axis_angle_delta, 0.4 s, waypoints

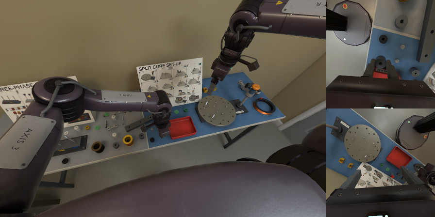R 465 -353 313, 0 0 -100, -63 78 0, 110. L 396 -78 66, 0 0 -100, 99 14 0, 31. Base. Camera 127 -21 711, 55 -14 -82, -24 -97 0

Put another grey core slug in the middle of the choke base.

right position: 0.0 0.0 0.0
left position: 0.8 5.2 6.0; rotation: 0.11 -0.04 -0.99 0.5; gripper: 2.2
base: 0.0 0.0 0.0
